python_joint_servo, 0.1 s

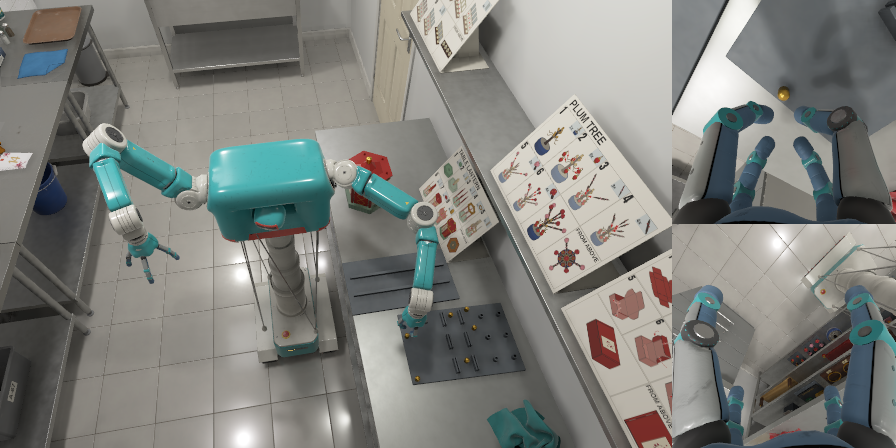R joints 12 144 0 118 -35 78 109, 293 -385 1283, 0 0 -100, 0 100 0, 126, tips 0 -73 123, 72 0 123, 0 72 123, -72 0 123. L joints 59 64 -65 74 -94 79 106, 520 434 972, 0 -1 -100, 9 100 -1, 30, tips 0 22 123, 22 0 123, 0 -22 123, -22 0 123. Torso joints 560. Base. Camera 1086 63 2451, -58 10 -81, 17 99 0
right.servo_j([0.205, 2.520, -0.005, 2.055, -0.619, 1.363, 1.907])
right.gripper.move(0.126)
right.move_thumb(0.000, -0.073, 0.123)
right.move_index(0.072, 0.000, 0.123)
right.move_middle(0.000, 0.072, 0.123)
right.move_ring(-0.072, 0.000, 0.123)
left.servo_j([1.032, 1.111, -1.133, 1.283, -1.638, 1.375, 1.847])
left.gripper.move(0.030)
left.move_thumb(0.000, 0.022, 0.123)
left.move_index(0.022, 0.000, 0.123)
left.move_middle(0.000, -0.022, 0.123)
left.move_ring(-0.022, 0.000, 0.123)
torso.move(0.560)
base.move(0.000, 0.000, 0.000)

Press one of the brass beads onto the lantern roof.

right.servo_j([0.204, 2.520, -0.004, 2.055, -0.619, 1.363, 1.907])
left.servo_j([0.989, 1.062, -1.150, 1.227, -1.666, 1.312, 1.828])
left.gripper.move(0.031)
